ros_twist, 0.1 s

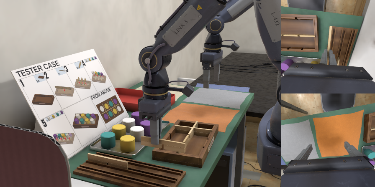R 412 -169 129, 0 0 -100, 0 100 0, 110. L 391 345 89, -1 0 -100, -9 100 0, 5. Base. Camera -7 1102 472, 48 -83 -28, -87 -50 -2

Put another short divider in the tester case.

right_twist: {linear: {x: 0.000, y: 0.000, z: 0.000}, angular: {x: 0.00, y: 0.00, z: 0.00}}
right_gripper: {position: 0.110}
left_twist: {linear: {x: -0.007, y: -0.188, z: 0.003}, angular: {x: 0.00, y: 0.00, z: 0.00}}
left_gripper: {position: 0.000}
cmd_vel: {linear: {x: 0.000, y: 0.000}, angular: {z: 0.00}}
